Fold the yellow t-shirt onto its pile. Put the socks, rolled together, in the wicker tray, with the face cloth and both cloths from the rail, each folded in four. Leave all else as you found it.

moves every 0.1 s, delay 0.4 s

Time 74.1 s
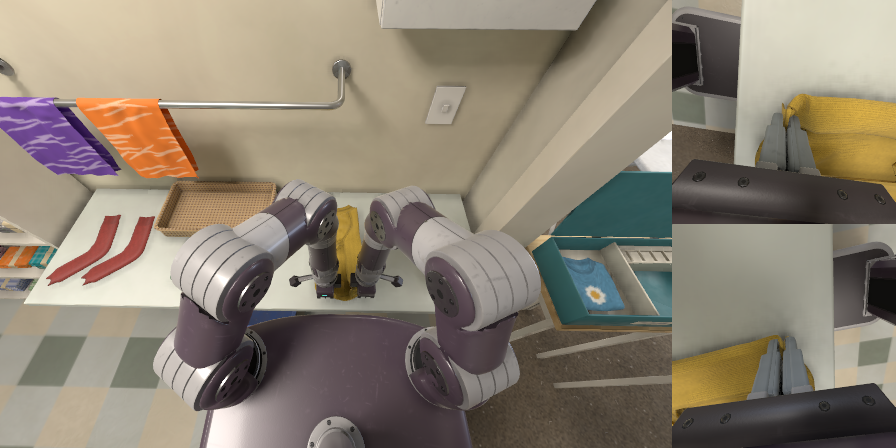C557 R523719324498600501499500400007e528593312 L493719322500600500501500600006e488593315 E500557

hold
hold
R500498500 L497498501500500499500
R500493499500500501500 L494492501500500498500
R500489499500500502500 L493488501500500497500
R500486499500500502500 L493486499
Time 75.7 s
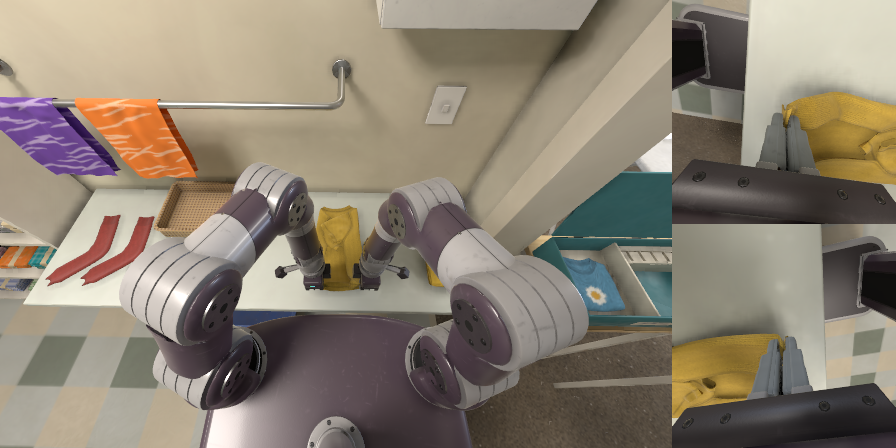C557 R523704325493600500499500400007e533581305 L487704323507600499501501600006e478579310 E500557

R500480503499500501500 L496481504
R500483504499499501500 L497484505499500499500
R500486506498499501500 L498486506498500499500
R500487508 L498487508498500500500
R500488512498500500500 L499489512498500501500
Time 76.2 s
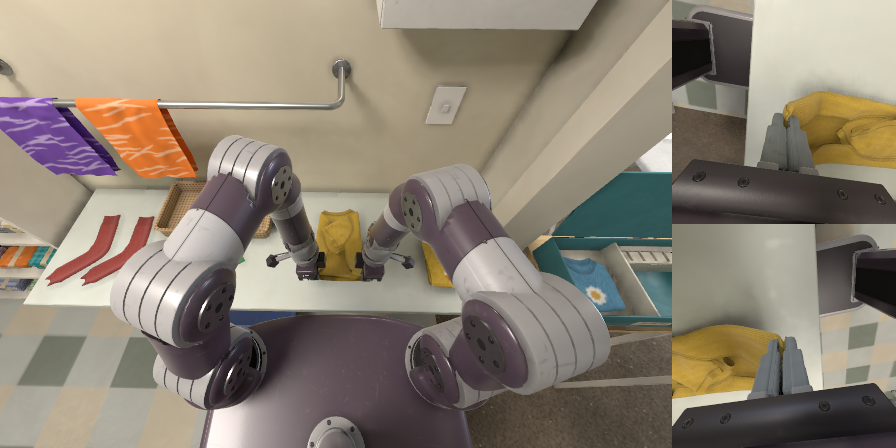C557 R523692326490600498498498400007e536571302 L485692325510599497501503600005e474567311 E500557

R500489516497500500500 L499490516497500500500
R500491519497500500500 L499491519497500500500
R499492521498500499500 L499492521498500500500
R499493523498500499500 L499493522498500501500
R499494522498500500500 L499494522498500501500
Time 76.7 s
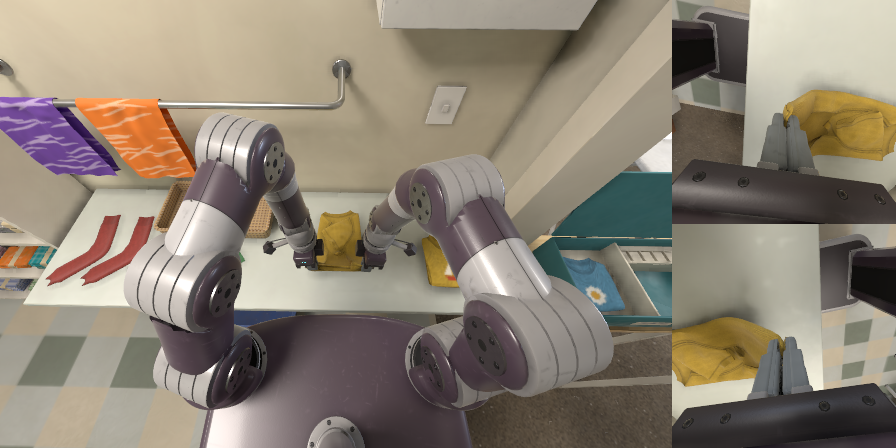C557 R523685331489599494499494400007e538567302 L484685330511599494502506600005e472561314 E500557

R500496514 L500496514
hold
L500499499
hold
hold
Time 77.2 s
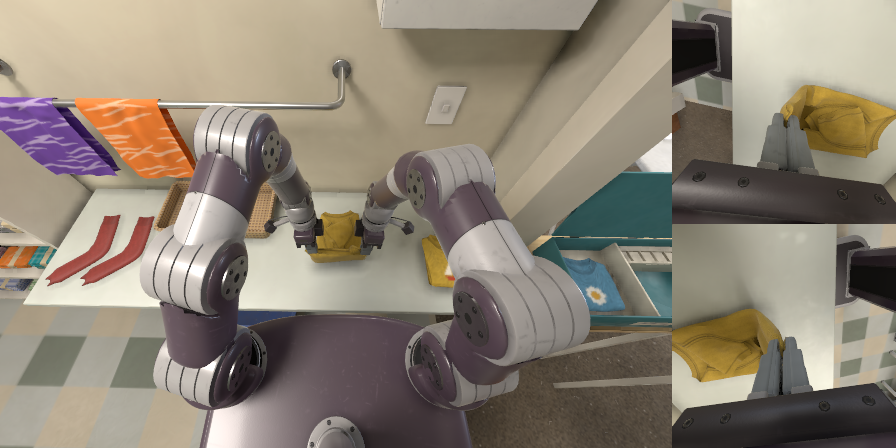C557 R522681343489599490499490401007e538568308 L484681342510599489502511599005e470561318 E500557

hold
R500500512 L501500511
R500501523500500499500 L502501522
R500503528 L502503527
R499504528501500499500 L503505527501500501500
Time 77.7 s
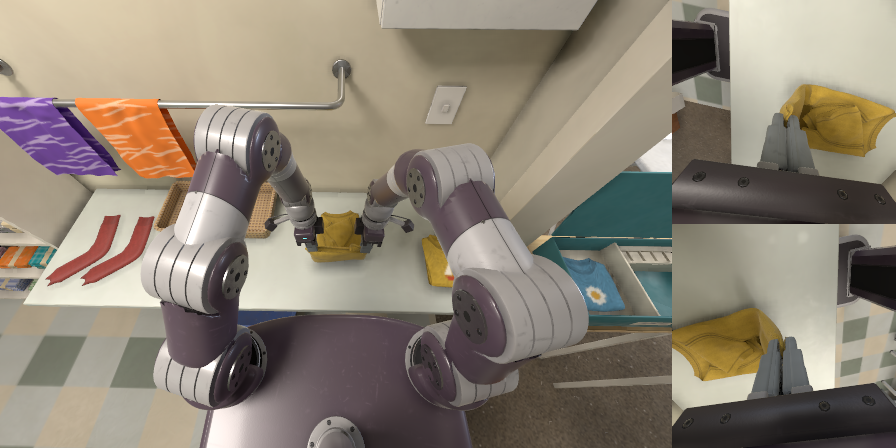C557 R522681343489599490499490401007e538568309 L484681342510599490502510599005e470561319 E500557

R499505526 L503505526
R500506524 L503506524
R500507524502500499500 L502506523502500500500
R500507524 L502508523
R500509523 L502509524502500501500
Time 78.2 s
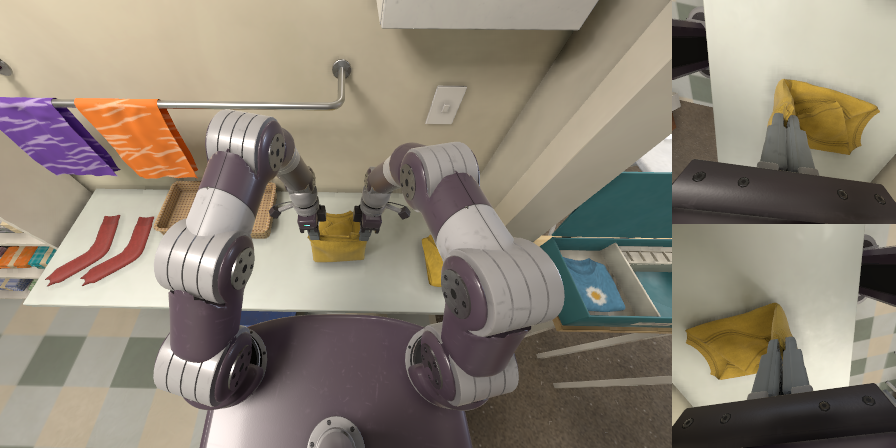C557 R522683355490599490499490401007e537573314 L485683354509599490502510599005e470566323 E500557

R500511524502500499500 L502511523
R500514524 L503514523
R500516523 L502517523502500500500
R500518522502500500500 L502519522502500501500
R500519520 L502519520502500501500
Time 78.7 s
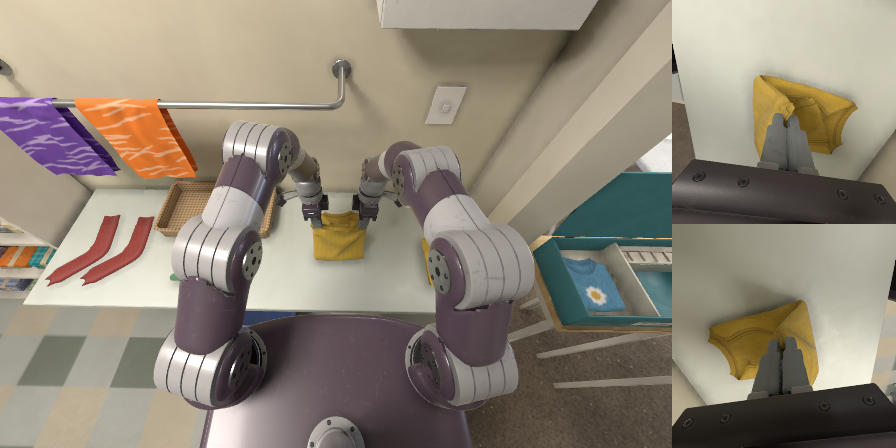C557 R522688369491599491499491400007e537582323 L486688367508599491502508600005e471575329 E500557

R500519518503500499500 L502518517
R500518515 L501517514502500500500
R500516512 L501517511502500500500
R500515510e499518510 L501516510
R500515509502500499500 L501515509502500501500
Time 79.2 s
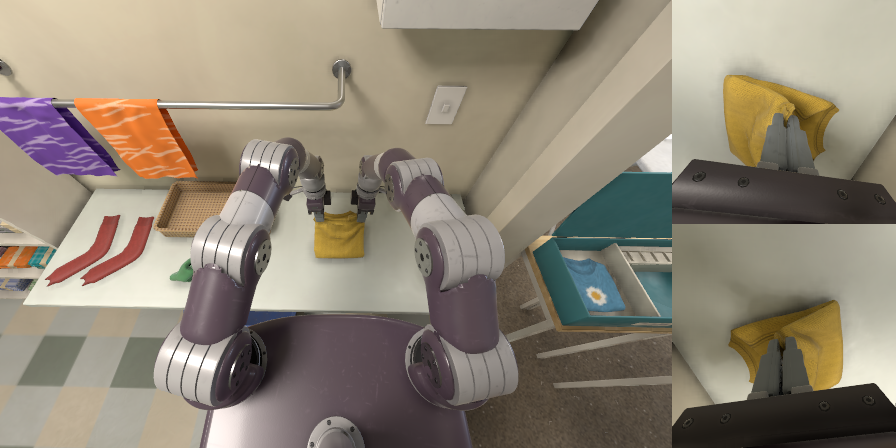C557 R522697380492599493499493400007e536595330 L487697379507600493502507600005e472589334 E500557

R500515508 L501515508
R499514507 L501514507
R500514505 L501514505
R500514504501500499500 L501514503501499500500
R500513502 L501513502
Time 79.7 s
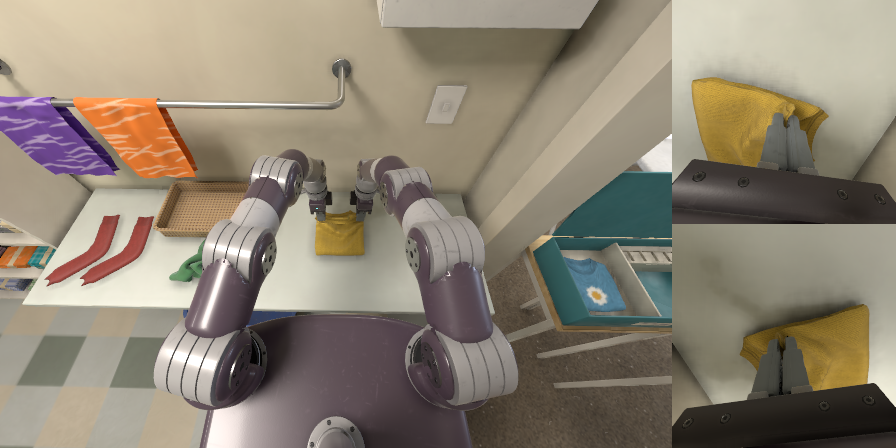C557 R522706387494600495499495400007e536605334 L488706385506600495502505600005e473601337 E500557

R500508500 L500508500501500501500
R500502499501500500500
hold
hold
hold
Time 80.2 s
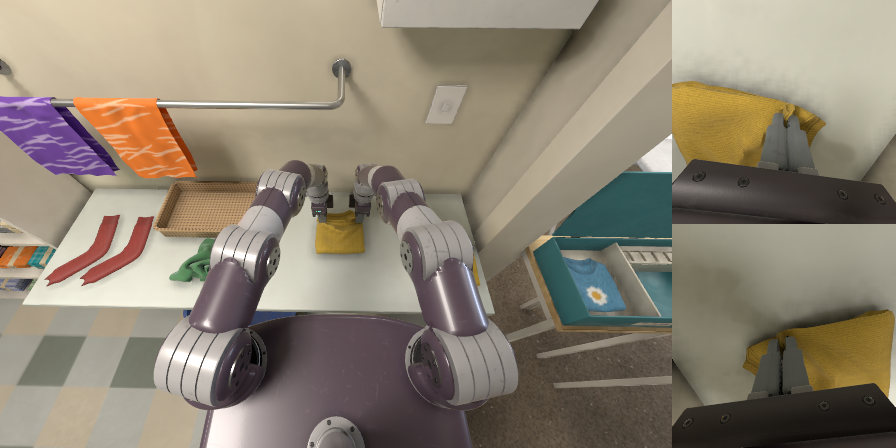C557 R522714389495600495499495400007e535615336 L488714388506600496501504600005e473611338 E500557

hold
hold
hold
hold
hold
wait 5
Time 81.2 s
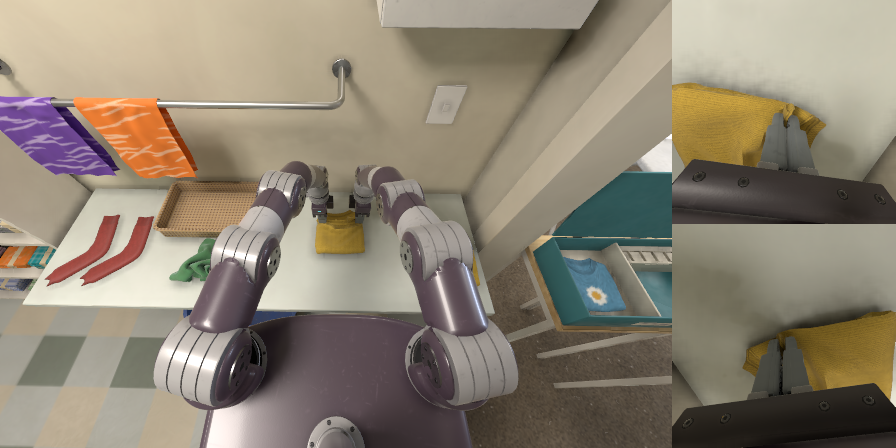C557 R522714390495600496499496400007e535616336 L488714388505600496501503600005e473612338 E500557

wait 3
R500499500502500500504 L500499500502500500510
R500499501504500499516 L500499501503500500518
R500499502505500499500 L500499502504500500500
R500499502505500499511 L500498504504500501511
R500498504505500499500 L500498504504500501500
R500499504505500499500 L501499504504500501500
R499499505506500500500 L501500505505500501500
R499499506506500500500 L501499507506500500500
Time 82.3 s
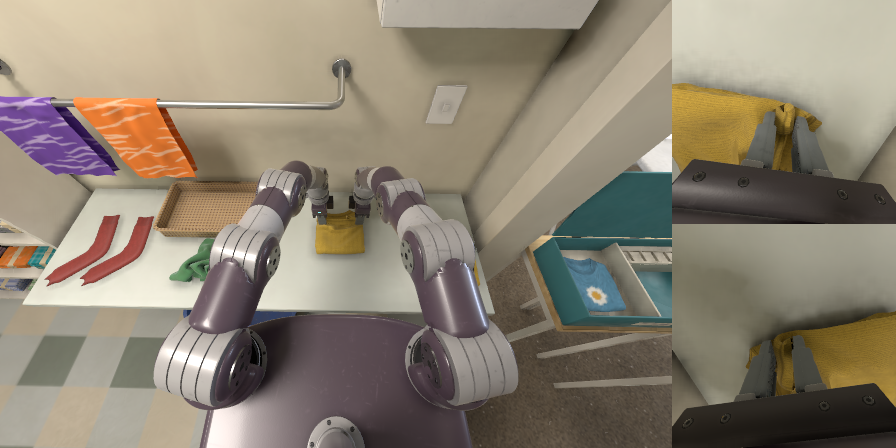C557 R522714391496600502499501400034e535614335 L488714389505600501501499600034e473610338 E500557

R500499508506500499500 L500499509506500500500
R500498511506500499500 L501498511506500500500
R500499512506500500500 L502499512506499500500
R500499512506500500500 L502499512506499500500
R500499511506500499500 L501499511506500501500
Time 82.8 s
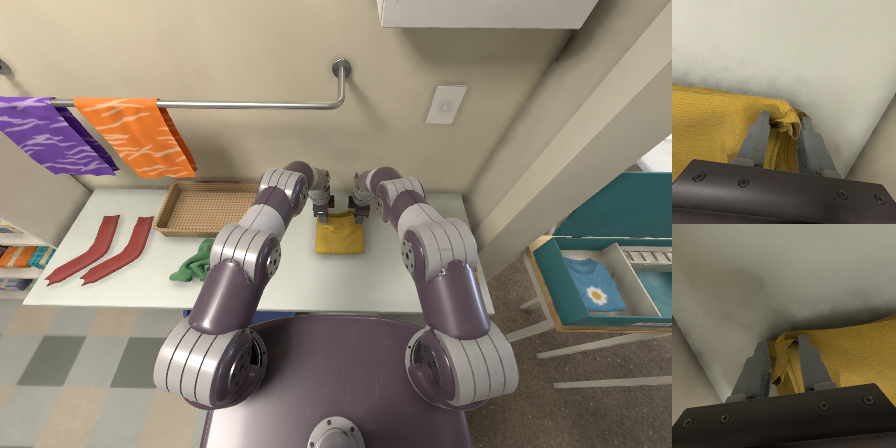C557 R522714394497599511499511401034e534612334 L489714393504600509502491600034e474609337 E500557

R499499511506500499500 L502499510506500501500
R499499509506500500500 L502499508506500500500
R499498506506500500500 L501498506506500500500
R499495504 L501495504
R499492502502501499500 L501491502502500500500
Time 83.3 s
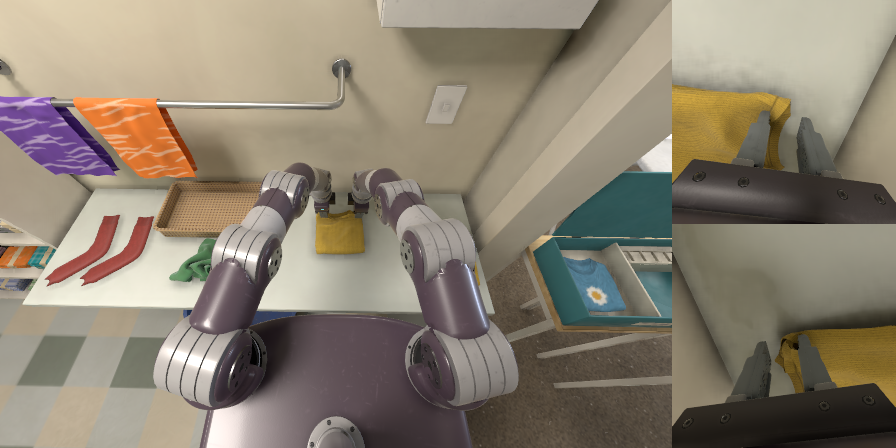C557 R522714400498598521499521402034e534614334 L490714399502598520501480598034e475611337 E500557

R499488501 L501487501502500500500
R499486500502500500500 L501485500
R499489499 L501489499
R500495498
hold
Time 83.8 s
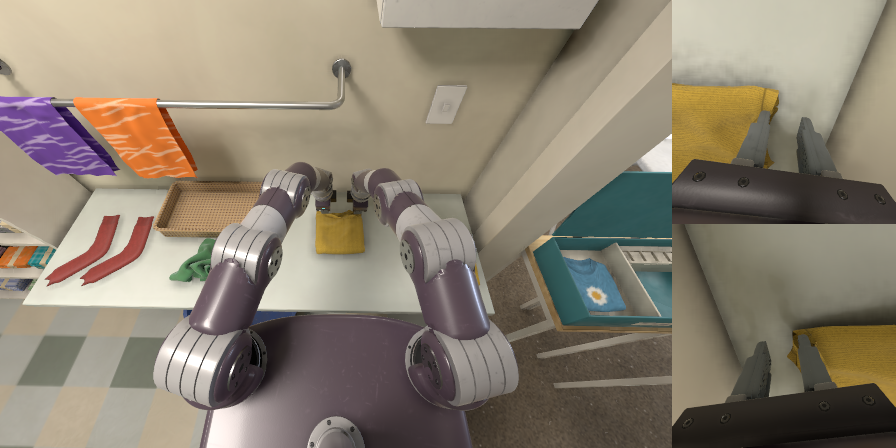C557 R522712404499596528498528404034e533613334 L490712402502596526501474596034e475610337 E500557

hold
R499497495499507501504 L490493493499494499500
R498494489497513503508 L481486487498489498503
R498493487497516504500 L477482484498486497500
R498494486497516504504 L477483483498486497505
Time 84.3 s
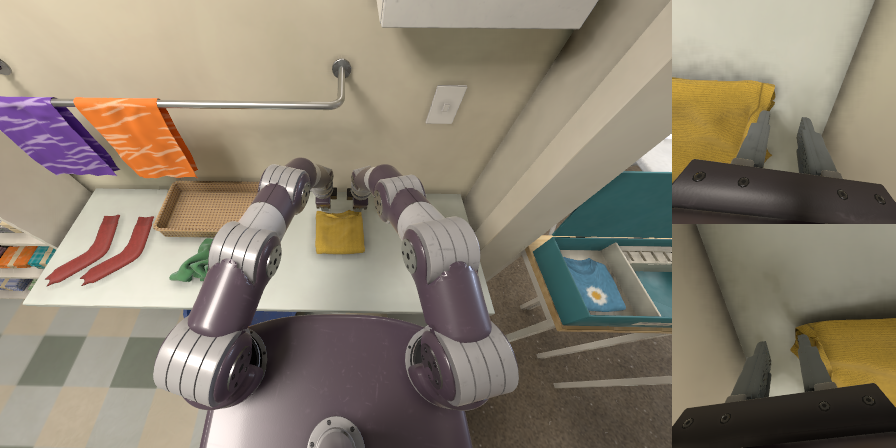C557 R522709404499596530498530404034e533610333 L491709403502596527501473596034e476606337 E500557

R497495487497516503500 L478484482497486497500
R497495488497516503504 L479485481497486497506
R497497487497516503500 L480487481497486498500
R496498486497516504505 L480488480497486498500
R496498486497516503500 L481489478496486498500
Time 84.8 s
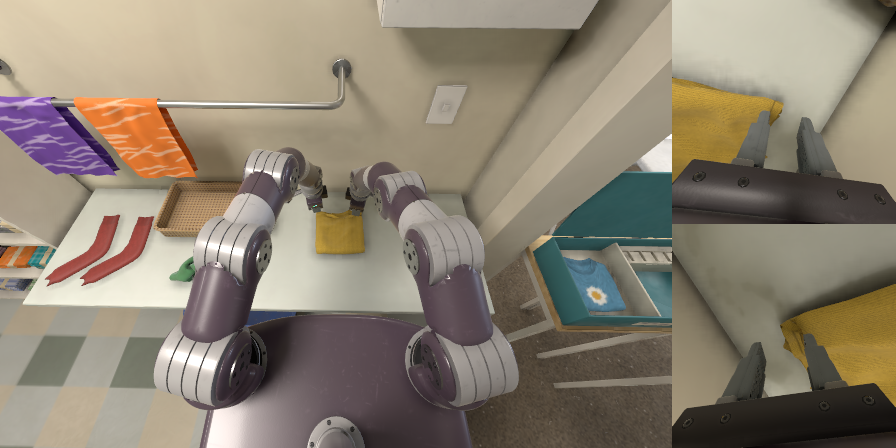C557 R521707399500597525474524407046e533606332 L481702396501597525480476595034e472596336 E500557

R495499486497517502506 L481489475496485498500
R494499485497517502500 L480490472497485498500
R494499484497517502505 L479490469497485499500
R493500483497517502500 L479491467496485499500
R492501484497517502506 L480491466496486499500
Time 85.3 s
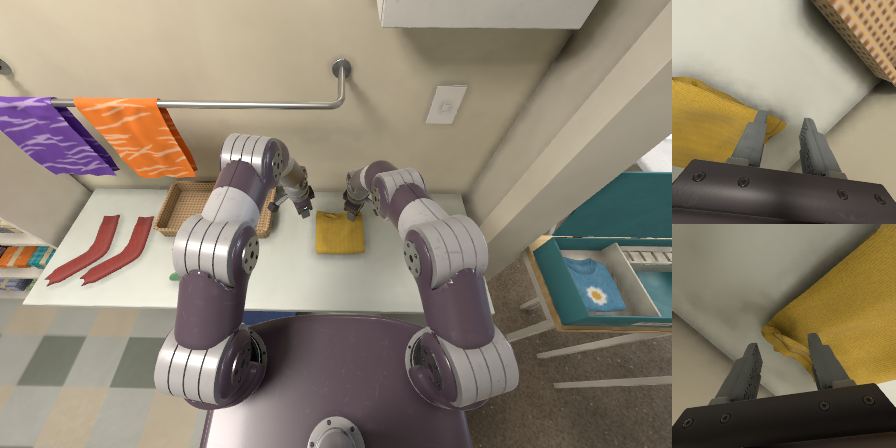C557 R519706392501598520446517418061e531602331 L471696386500598520455482588040e466584333 E500557

R492500484497517502500 L480491464496486499500
R492501483497517502505 L480491463496485499503
R491501483497517502500 L481491464497485498500
R491501484497517502506 L482492464497485498500
R491501486497517502500 L483493465496485499500
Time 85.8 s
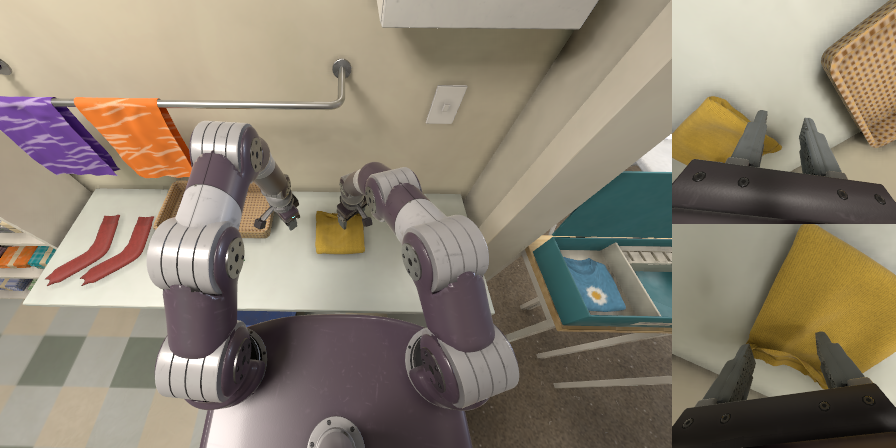C557 R515706385503599514422511438072e528600329 L460691369498599515433488573040e460574328 E500557

R491502486497517502505 L484494467496485499500
R492503487497517502500 L486494470496485499500
R493503488497517503506 L488494473497486499500
R494502489497517503500 L490495476497486499500
R495503491497516502500 L492496480496485498500e492495498
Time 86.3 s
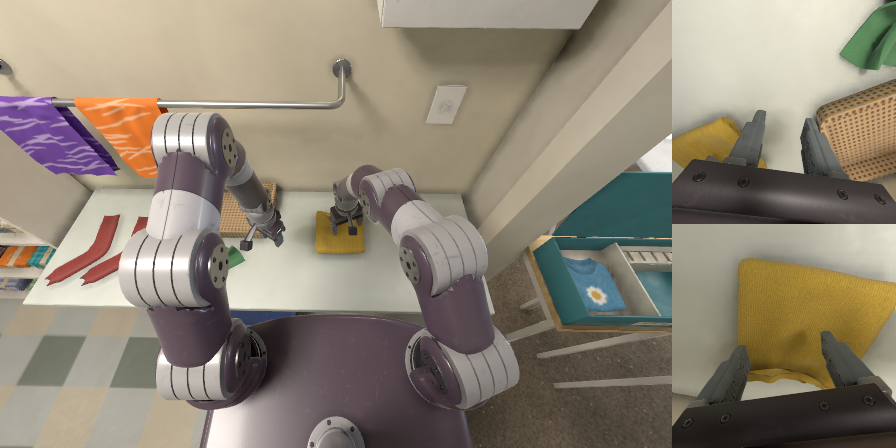C557 R510707377503600508406505466088e525599327 L451687351498600509415494553043e454565321 E500557

R496507493498511501500 L494497486496485498500e494497501
R496511494499506501500 L497499491497486499500e496500501
R497514495499503500500 L499499495498489499500e498501500
R499514497499503500500 L500498498499491500500e499501500
R500512498 L500499499500492500500
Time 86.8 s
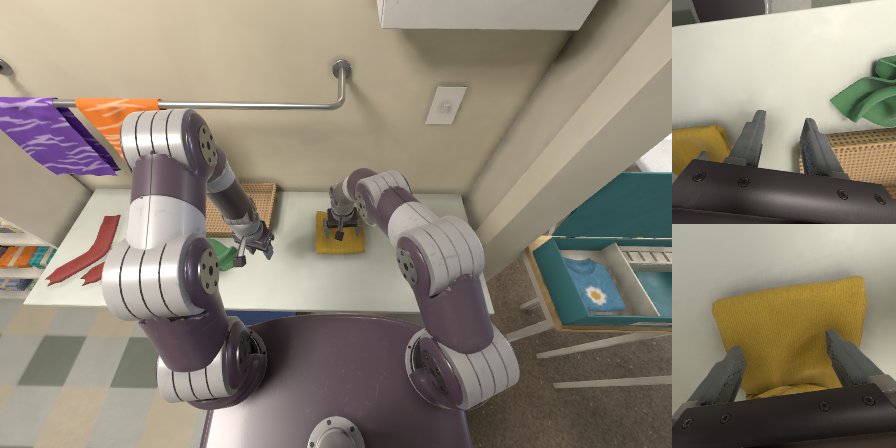C557 R506710372500600502400500496094e523601327 L445685339500600502404499528043e449562317 E500557

R500509499 L501500499500492500500
R500506499 L501499499500492500500
R501505498 L501499499500493500500
R501503499 L501499499500496500500
hold
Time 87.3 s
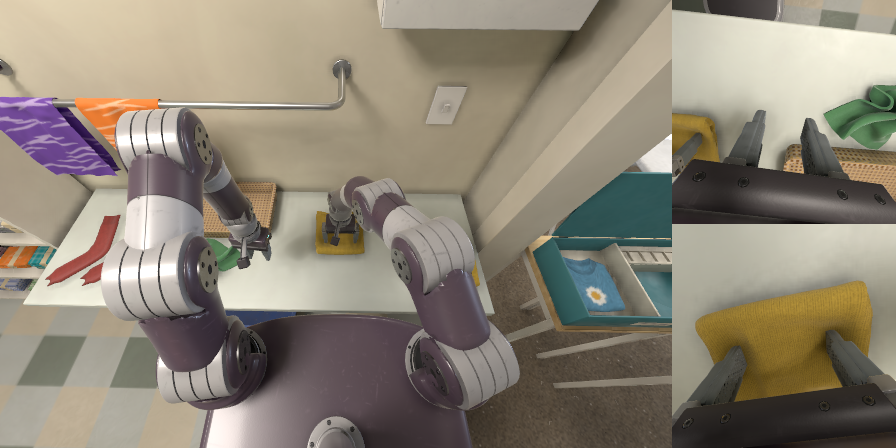C557 R505717370500600500400500501094e522607327 L445685337500600500400500510043e448561317 E500557

hold
hold
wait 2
L501499499
hold
hold
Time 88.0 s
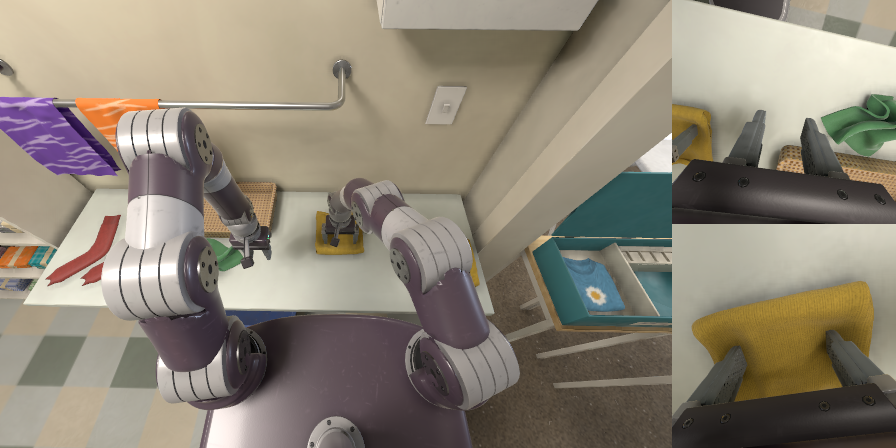C557 R505718371500600500400500501094e522608328 L445685338500600500400500502043e448561317 E500557

R504502495
R506501491
R510501485
R514501480
R519502474
R522502470
R524501467
R525502465
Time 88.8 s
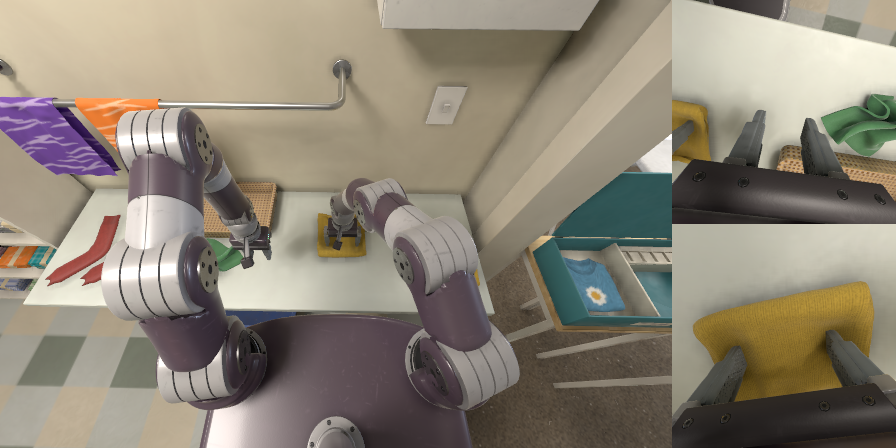C557 R508718367500600500400500501094e523606327 L445685337500600500400500502043e448561317 E500557

R525502465
R525502466499500500500
R525502467
R524502467
R524502466499500500500
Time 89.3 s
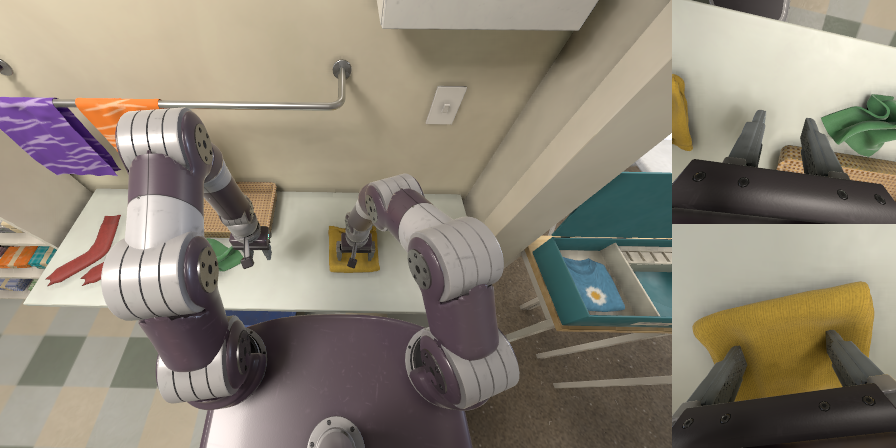C557 R519718352500600501400500501094e528598323 L445685337500600500400500502043e448561317 E500557

R525502465
R525502465 L501499499
R524502466
R522502468
R520502470499500500500e514500501 Le500500499
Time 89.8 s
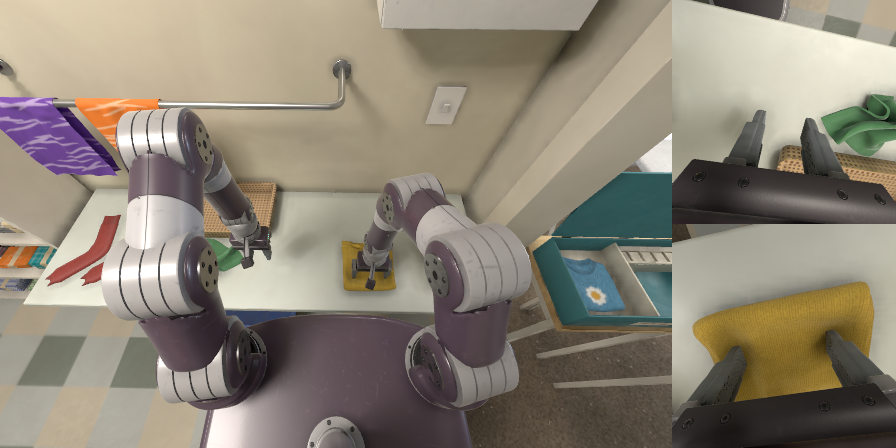C557 R531718336500600501400500501094e534593319 L445685338500600500400500502043e448561317 E500557

R517502474e512501504
R515502479e512502502 Le500500500
R512502483
R509502485
R507502489
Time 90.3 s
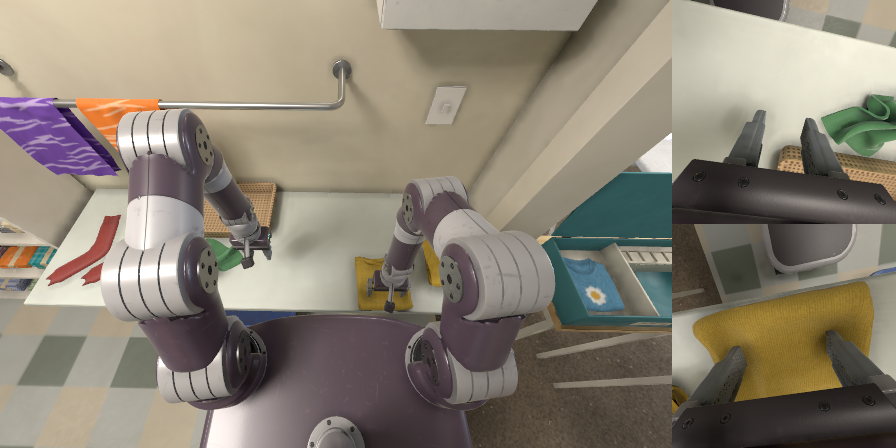C557 R542718321500600501400500501094e542591316 L445685338500600500400500502043e448561317 E500557

R505501492500500500494
R504499494500497501500
R503496496499494501495
R502489498499492500500
R501483499500492500496
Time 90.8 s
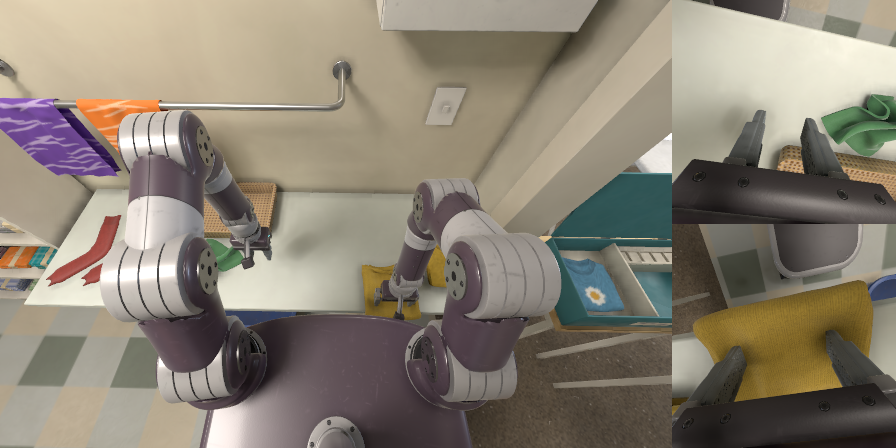C557 R547719315500600501400500501090e547591316 L445686338500600500400500502043e448562317 E500557

R500479499500492500500
R500478499500493500500
R500485499500495500500
hold
hold
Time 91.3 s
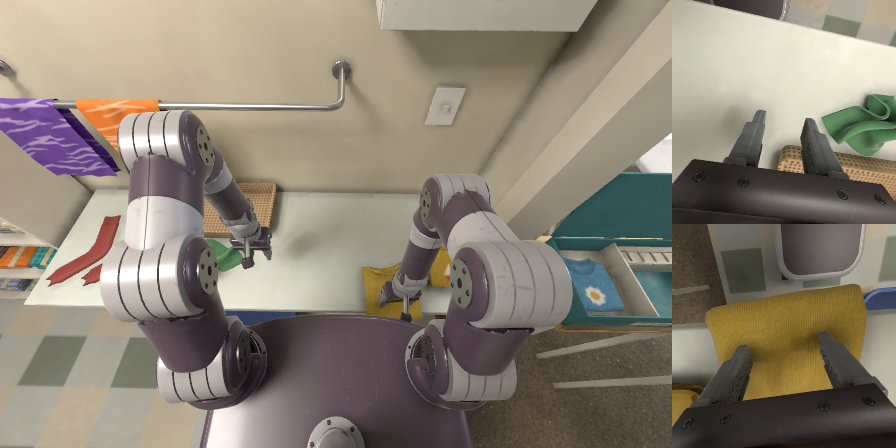C557 R548713313500600500401500490079e548587314 L445686337500600500400500502043e448561317 E500557

hold
hold
hold
B497500500
B488500500
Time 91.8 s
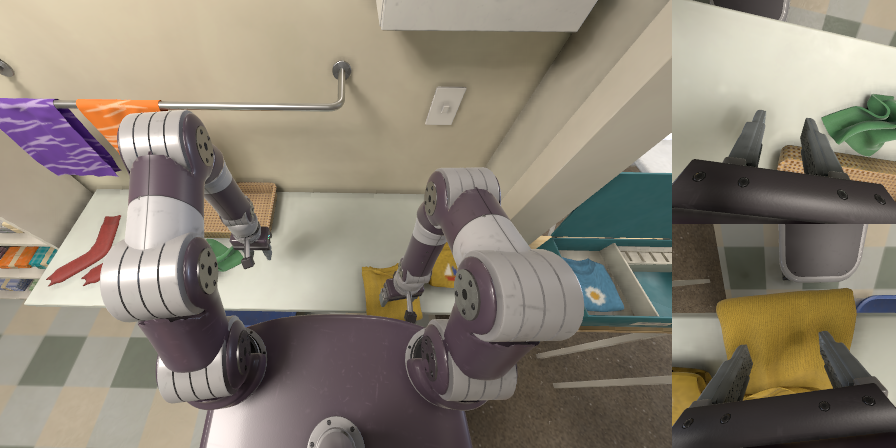C557 R548708314500600500401500484079e548581312 L445686338500600500400500502043e448562317 E500557

B475501499
B462501498
R500497495 B451501498
B443502498
B438502498
B436502498
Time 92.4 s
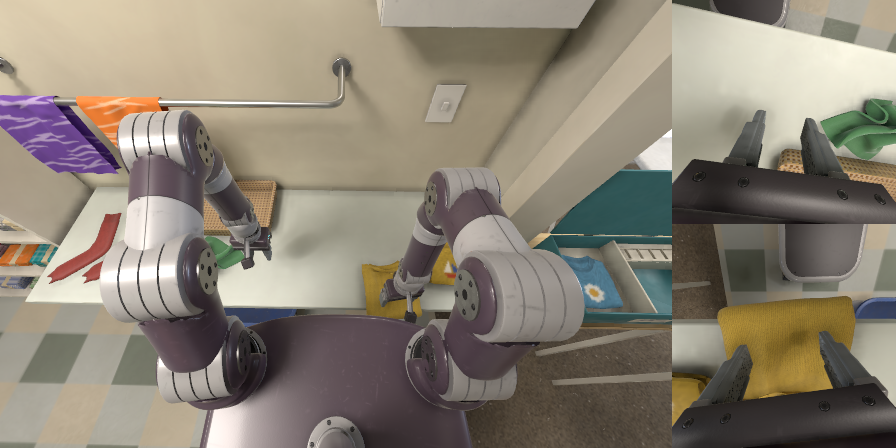C558 R548709312500600500401500484079e548581309 L445686336500600499400500502043e447561314 E500557

B437502498
B441502498
B448501498
B458501498
B471501499
